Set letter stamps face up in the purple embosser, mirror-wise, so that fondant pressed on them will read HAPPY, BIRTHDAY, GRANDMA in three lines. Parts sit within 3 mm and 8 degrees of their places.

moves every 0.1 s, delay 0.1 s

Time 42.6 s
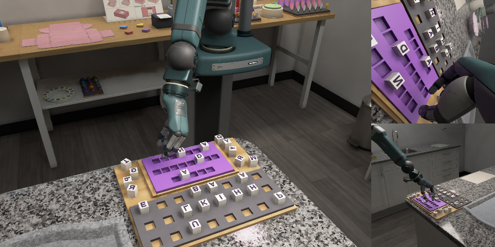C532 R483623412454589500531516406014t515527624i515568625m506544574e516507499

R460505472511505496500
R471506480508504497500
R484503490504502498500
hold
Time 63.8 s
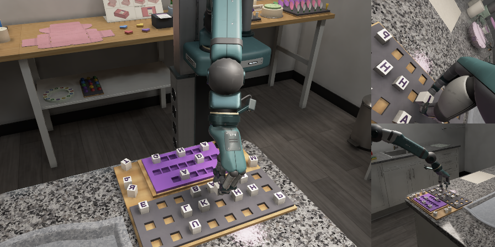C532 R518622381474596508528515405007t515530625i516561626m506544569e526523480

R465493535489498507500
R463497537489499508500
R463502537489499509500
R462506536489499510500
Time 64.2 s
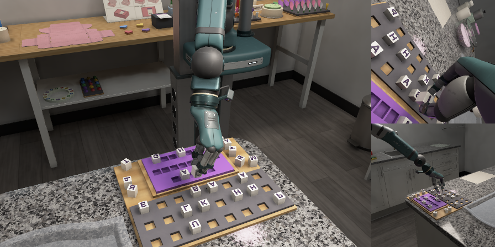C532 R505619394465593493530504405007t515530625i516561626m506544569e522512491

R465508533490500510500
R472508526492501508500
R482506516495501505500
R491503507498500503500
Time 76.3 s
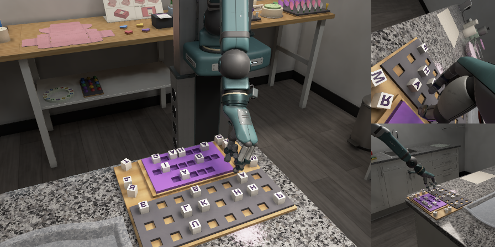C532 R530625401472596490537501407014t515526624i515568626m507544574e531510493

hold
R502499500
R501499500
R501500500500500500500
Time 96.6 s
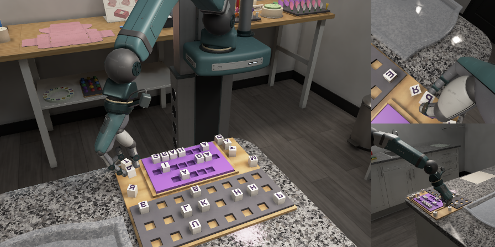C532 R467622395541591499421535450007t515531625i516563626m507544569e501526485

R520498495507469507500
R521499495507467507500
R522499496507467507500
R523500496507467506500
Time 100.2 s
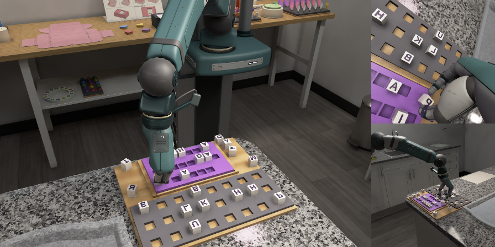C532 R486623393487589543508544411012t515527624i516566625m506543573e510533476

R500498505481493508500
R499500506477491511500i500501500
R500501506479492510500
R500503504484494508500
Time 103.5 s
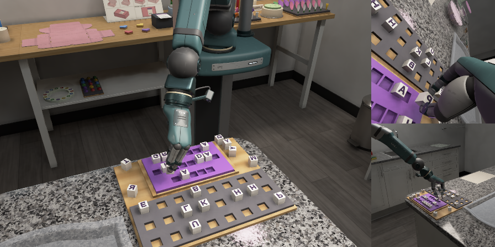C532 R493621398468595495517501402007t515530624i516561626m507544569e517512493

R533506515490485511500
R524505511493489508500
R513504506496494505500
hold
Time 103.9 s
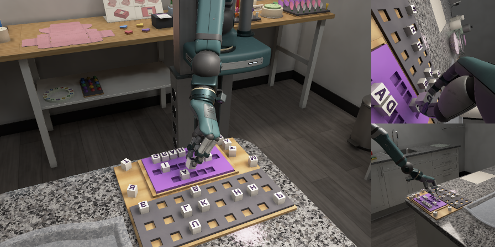C532 R505622403456586474538492408007t515530624i516561626m507544569e523508496

hold
hold
R501506499500501499500
R501512498
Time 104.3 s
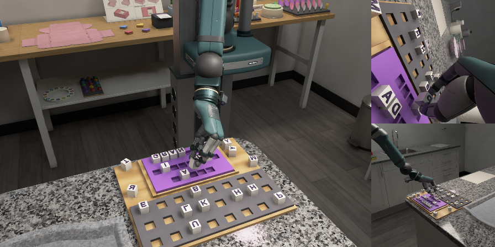C532 R507623404455585472541491409007t515530624i516561626m507544569e523508496

R500513498
R500509500t501505499i500496499m500500499
R500506502
R500505502
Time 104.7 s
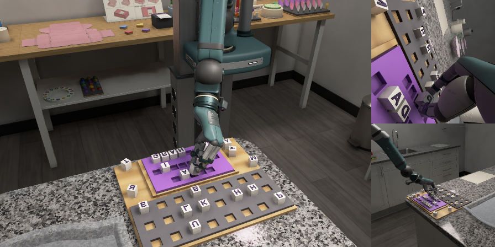C532 R507627403456585472540491409007t515531624i515561626m507544569e523511493

R499504499504501498500
R499503497509503496500
R498502496510503496500
R498501496509502497500
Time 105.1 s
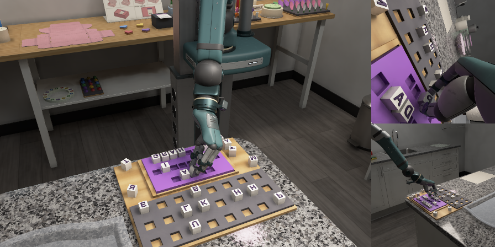C532 R506629403458589480538496407006t515531624i515561626m507544568e522511492

R497502496509502498500
R496502495509502498500
R497502496506501498500
hold
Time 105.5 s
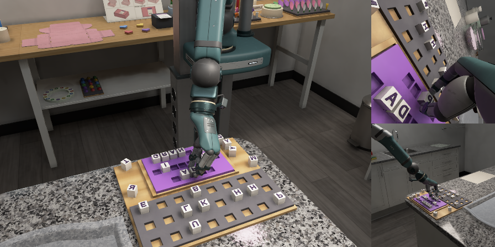C532 R505630402461592492535507407006t515531624i515561626m507544568e522513491

R500500500500500500500
hold
R500500500t501503499i501497499
Rt500501500i500499500
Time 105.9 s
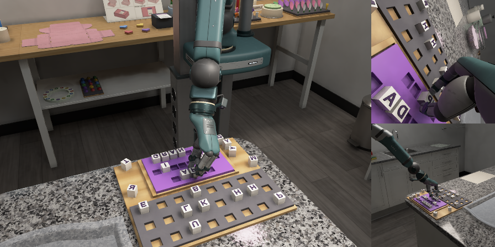C532 R505630402461592493535507407006t515531624i515561626m507544568e522513490

Rt500499500i500501500
Rt500497500i499503500
Rt500495500i500505500
Rt500494500i500507500m500500502
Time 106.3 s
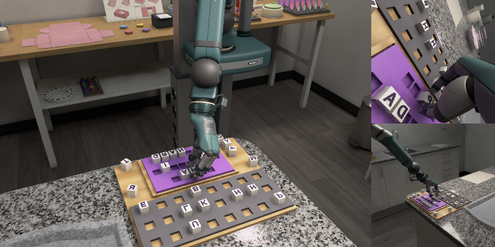C532 R505630402461592492535507407010t515529625i515563626m507544568e522513490

Rt500498500i500504500
hold
Rm500500502
hold
R500499500m499500502
Rm499500502
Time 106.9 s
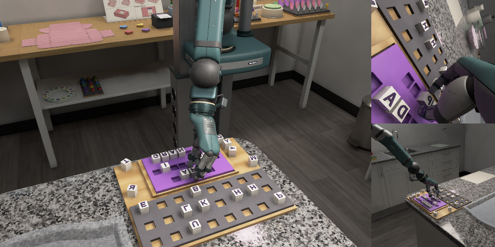C532 R505630402461592492535507407015t515526625i515568626m507544571e522513490

R500497500m500500502
R500491500m500500502
R500486499
R500488493499501499500
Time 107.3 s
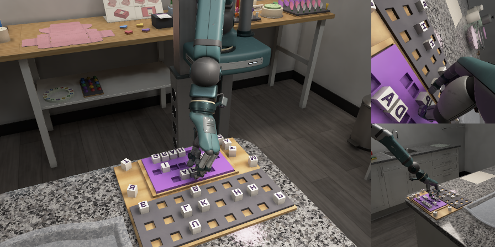C532 R505628402461592492535507407015t515526625i515568626m506543573e522512491

R501492484498503498500
R501498474498504496500
R501501468497505495500
R501503471497505496500
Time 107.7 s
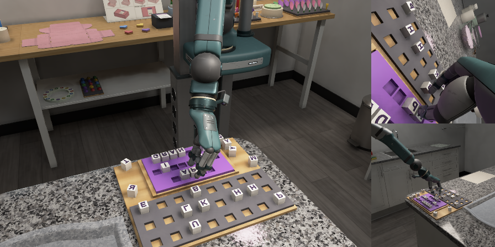C532 R506625396463593492532504405015t515526625i515568626m506543574e522513490

R501504478498504497500
R501503488499502498500
hold
hold
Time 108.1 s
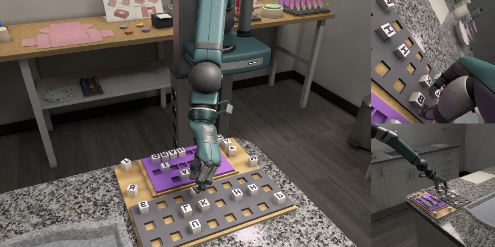C532 R506626386468594491527501404015t515526625i515568626m506543574e522519485

hold
R500506501499499501500
R500512501499498502500
R500514501
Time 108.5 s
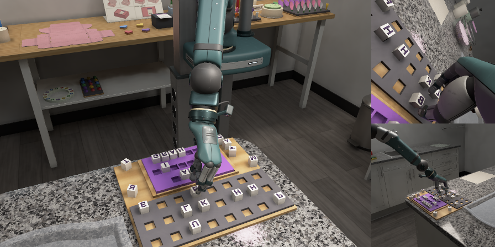C532 R506627386467594491528500404015t515526625i515568626m506543574e522519484

R500510500
R500506500
hold
hold
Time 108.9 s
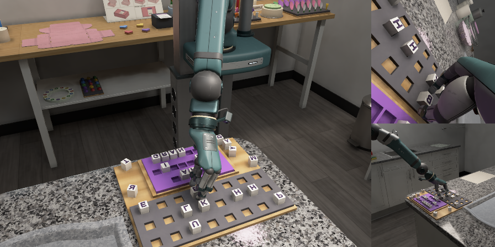C532 R506631387466594490529500404015t515526625i515568626m506543574e521521483

Rt500506500i500493500
hold
Ri501493500
Rt500505500i501493500
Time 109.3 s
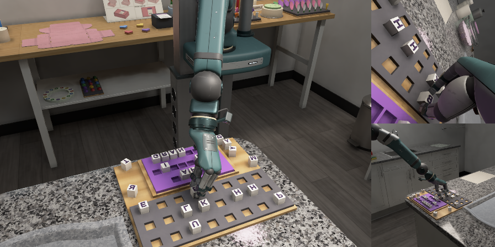C532 R506631387466594490529500404008t515530625i515563626m506543574e521521482

Rt500503499i501495499
Rt500504499i500494498m500500498
R500499500m500500497
R500494500i500496498m500500497
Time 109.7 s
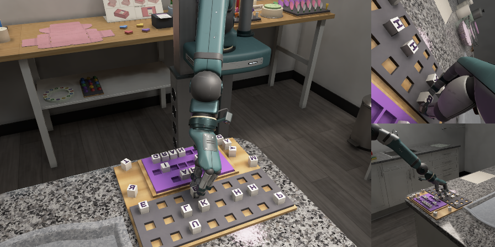C532 R506631386466594490529500404007t515530625i516561626m506544573e521521483

R500488500m500500497
R500481500
R499477501
R493481507497499502500
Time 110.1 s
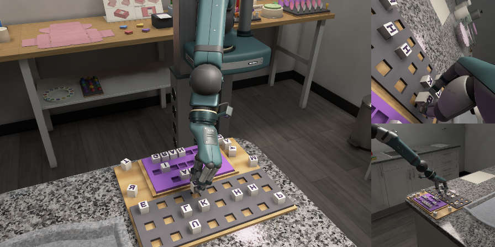C532 R506626386466594490529500404007t515530625i515561625m506544570e522519484

R485489515493499505500
R476494524489498508500
R469496530487498511500
R465500533486499514500
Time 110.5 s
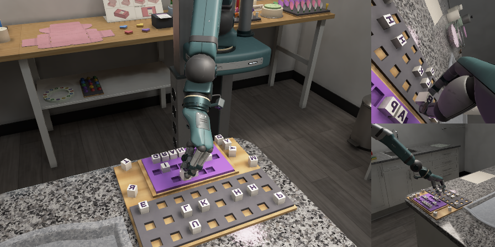C532 R499621393459589479531492405007t515530625i515561625m506544570e520513490

R465505533486500514500
R471508527489500512500
R478507520492501509500
R487505511496501505500
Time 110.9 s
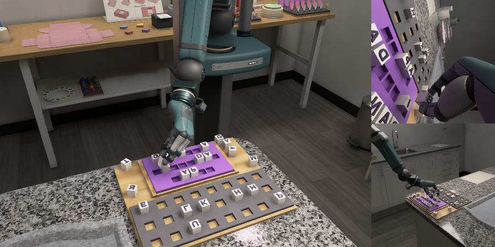C532 R486622404445575464534481408007t515530625i515561625m506544570e516511494

Rm500500498
R498500500500500501500
hold
hold
R500506499503500499500
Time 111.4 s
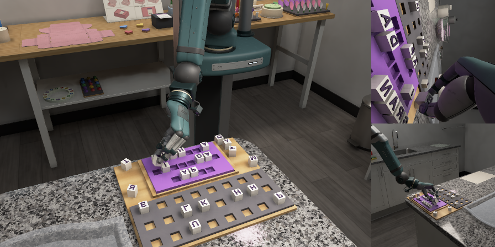C532 R484623406442572463534480408007t515530625i515561625m506544568e515511494

R500512498506500498500
R500513498505500498500
R500510500
R500506502
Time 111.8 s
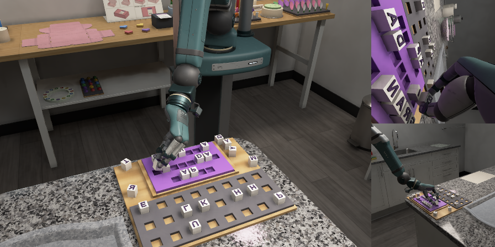C532 R484627406443575467534484407007t515530625i515561625m506544568e514513492

R500504502501500499500
R499503499505501497500
R498503497510502494500
R498503496511503493500
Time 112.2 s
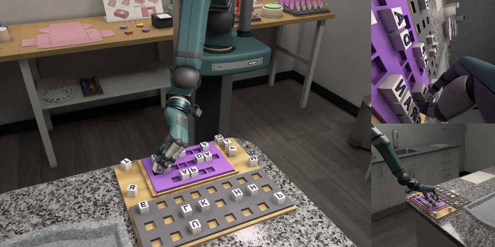C532 R484629406444577469533486407007t515531625i515561625m506544568e514514491

R497501496510502495500
R497501496509502496500
R497501496509502496500
R498501497507501497500
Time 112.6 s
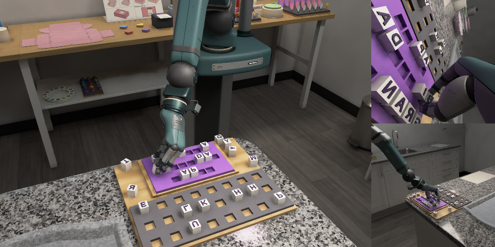C532 R483630405450585483529498404006t515531625i515561625m506544568e513514492

hold
hold
hold
Rt501503499i501497499
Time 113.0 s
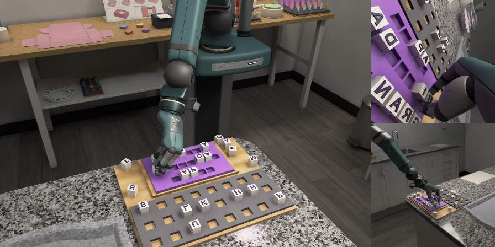C532 R482630404452587488529503404007t515531625i515561625m506544568e513514491

Rt500501500i500499500
Rt500499500i500501500
Rt500497500i500503500
Rt500495500i500505500
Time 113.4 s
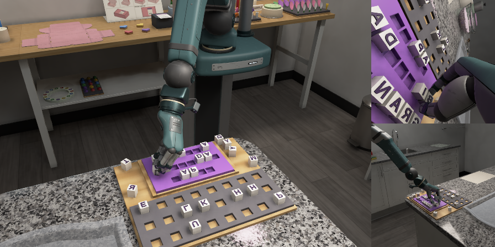C532 R482630404452587488529503404008t515530625i516562626m506544568e513514491

Ri500506500m500500502
Ri499504500m500499504
hold
Rt500500499m500499503
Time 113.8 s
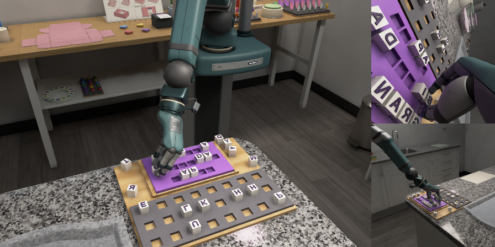C532 R482630404452587488529503404015t515525625i516568626m506543570e513514491

Rm500500502
hold
R500499500m500501502
R500497500
R500491500
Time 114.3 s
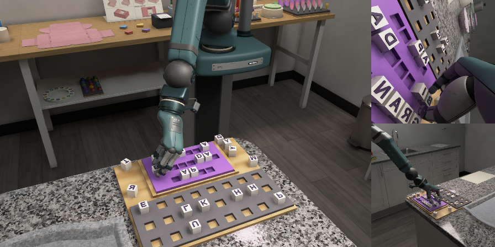C532 R482630404452587488529503404015t515525624i515568626m506543573e513514491

R499486499500501499500
R495486494502504496500
R489491487504509492500
R482494479507515486500
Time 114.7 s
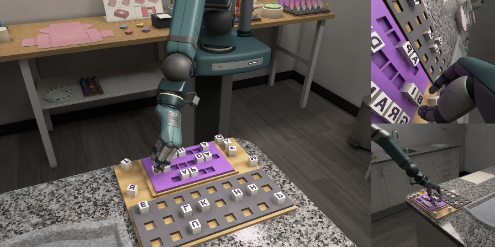C532 R481625403455589491525503403015t515525624i515568626m506543574e514512493

R477495473509520483500
R474497470509523482500
R474501471509524483500
R479503477508520486500
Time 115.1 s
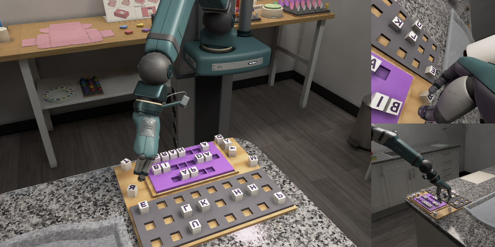C532 R473624393478597512499512401015t515525624i515568626m506543574e509520486

R485503483506514491500
R492501491503508495500
hold
hold
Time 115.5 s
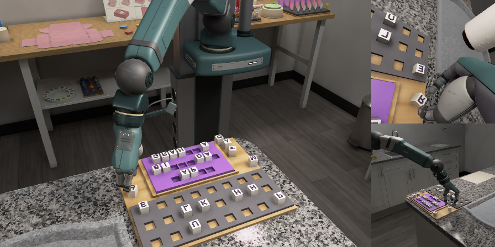C532 R468625387493597523483521404015t515525624i515568626m506543574e504532479

hold
hold
R500508500
R500515500
R500517500
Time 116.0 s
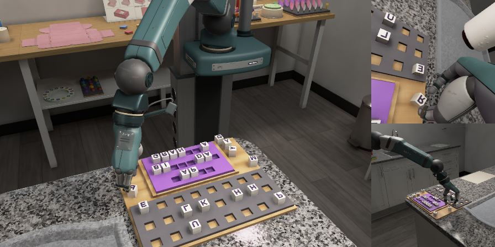C532 R468626387493597522483521404015t515525624i515568626m506543574e503532479

R500512500t500503501i500494500
R500506500
R500502500t500504500i501494500
Rt500505500i501494500
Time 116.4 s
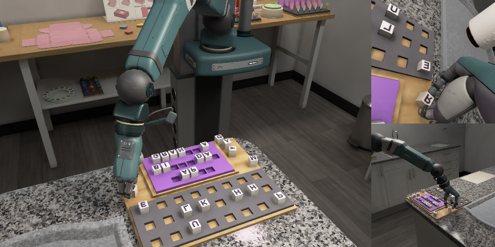C532 R468631387493597522483521404011t515527625i515564626m506543574e503535478

Rt500505500i501494500
Rt500501499i500498499
R500499501t500504498i500496498m500500498
R500495501m500500497
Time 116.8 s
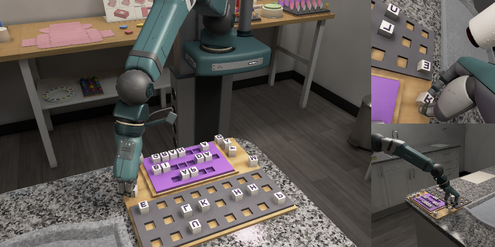C532 R468631387493597522483521404008t515529625i516561626m506543574e503535478

R500488500t500506499i501494499m500500497
R500480500m500500497
R501477500
R504483502501506497500
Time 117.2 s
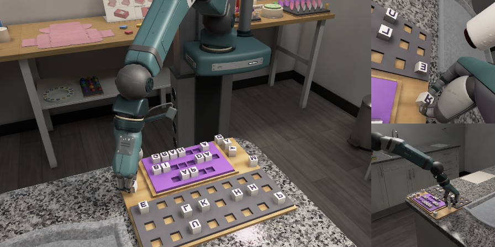C532 R468627387493597522483521404007t515530624i516561626m506544571e503532479

R508491504502513493500m500500498
R513496506504520489500
R516496507505525487500
R519496508506529486500
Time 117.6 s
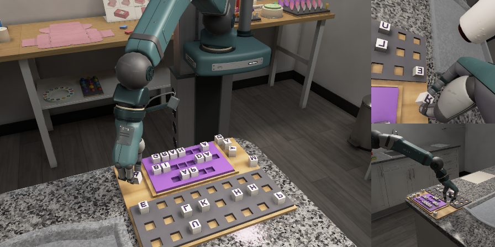C532 R472622389505597525470525408007t515530624i516560626m507544569e504530480

R521497510507531486500
R522498511508533487500
R522498512509533488500
R522498512509533490500
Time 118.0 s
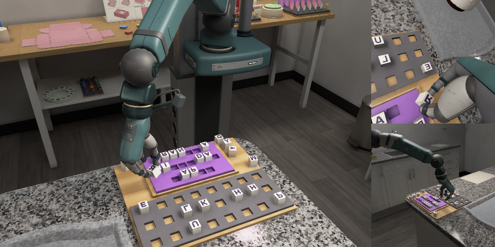C532 R481621393534591525441541431007t515530624i516560626m507544568e506529480

R523499511510533491500
R524500512511533493500
R524500512511533494500
R524500512511532496500
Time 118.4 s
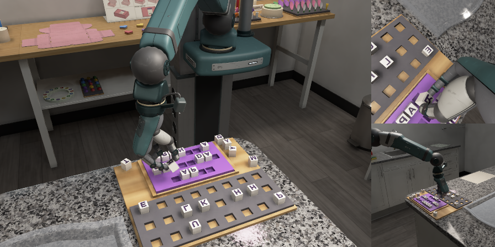C532 R491620397555582516424557470007t515530624i516560626m507544568e509528480

R525500512512532498500
R525501512512531499500
R526502512513530501500
R526502512513530503500
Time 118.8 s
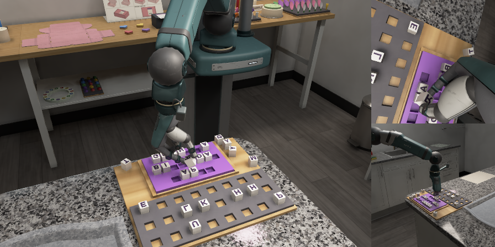C532 R502620402562579501422561515007t515530624i516560626m507544568e513526480

R527502511514530504500
R527502511514529506500
R527503511514528508500
R526503510512525509500
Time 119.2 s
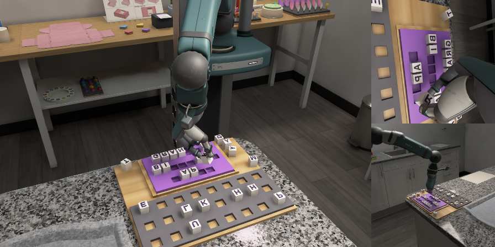C532 R512621406556583491434550556007t515530624i516560626m507544568e519527478

R524503508511522510500
R519503507510518509500
R514503505508514507500t502505499
R508502503504508504500
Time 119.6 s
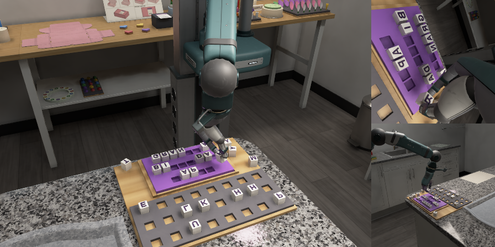C532 R522622410541591489451532582007t515530624i516560626m507544568e524530475

hold
hold
hold
hold
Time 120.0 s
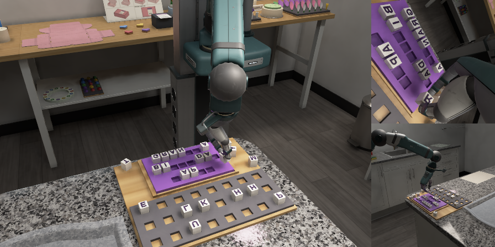C532 R524623410537593490456527586007t516530624i516560626m507544568e526531475

R499506501501498499500
R499512502501497498500
R500513501
R500508500t499504499i500496499
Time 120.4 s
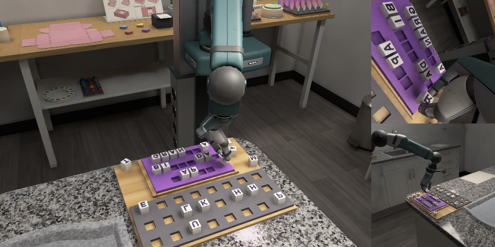C532 R524625411538592492455527585007t516530624i516560626m507544568e526532474

Rt500501500i500499500
Rt500499500i500501500
Rt501497500i500503500
Rt501495500i500505500
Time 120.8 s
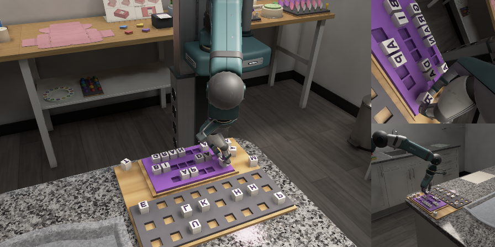C532 R524627411538592492454527585008t516529625i516561626m507544568e525533473

Rt500493500i500510500m500500502
Rt499497500i499507500m500499503
Rt499500500m500500505
Ri500500499m500500503
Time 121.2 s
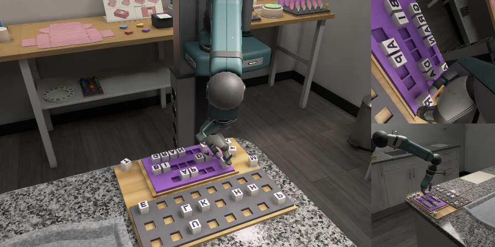C532 R524627411538592492454527585018t516523625i515569626m507543570e525533473

Rm500500502
Rm500500501
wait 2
R500499500
hold
Rm500500501
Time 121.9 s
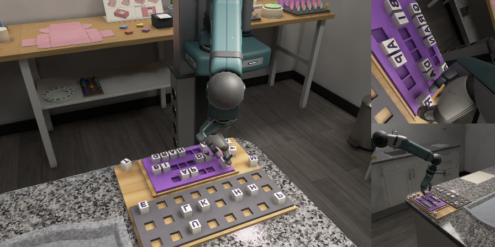C532 R524627411538592492454527585017t516524625i515569625m507543574e525533473

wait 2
R500491500t500503499i500499500
R500483500499499500500t500505499i500497500m500500498
R500485500497495498500t500502500i500499500m499500500
R499493501495489495500t500503500i500498500m500500498
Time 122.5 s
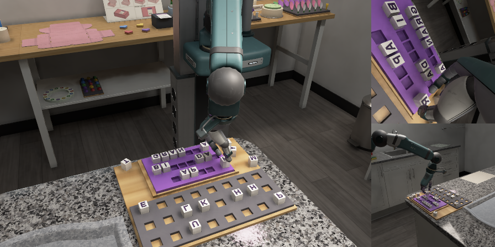C532 R524624411539592491454527585014t516527624i516569625m507543574e526531474

R498498500493483493500t499498500i499500500m500500501
R498497500491479491500
R498497500489475491500
R498497499488472491500
